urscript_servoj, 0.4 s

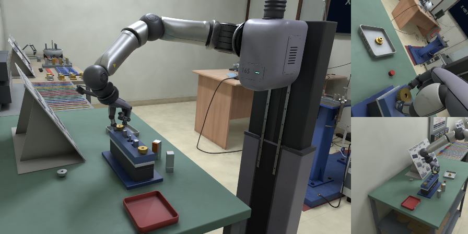R joints 101 35 47 70 122 95 11, 464 -248 106, 0 0 -100, -98 -21 0, 11, tips 13 23 104, 14 56 105, 6 38 53, -8 35 48. Torso joints 826. Base. Camera 886 547 436, -61 -73 -31, -78 63 5
servoj([1.7575, 0.6084, 0.8120, 1.2302, 2.1211, 1.6579, 0.1983])
rq_move(219)
set_thumb([0.013, 0.023, 0.104])
set_index([0.014, 0.056, 0.105])
set_middle([0.006, 0.038, 0.053])
set_ring([-0.008, 0.035, 0.048])
set_torso([0.826])
set_base([0.000, 0.000, 0.0000])

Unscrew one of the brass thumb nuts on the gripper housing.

servoj([1.9134, 0.6178, 0.6970, 1.6618, 1.6039, 1.5087, -0.3290])
rq_move(255)
set_thumb([0.015, 0.039, 0.100])
set_index([0.015, 0.040, 0.100])
set_base([0.000, 0.000, -0.0001])
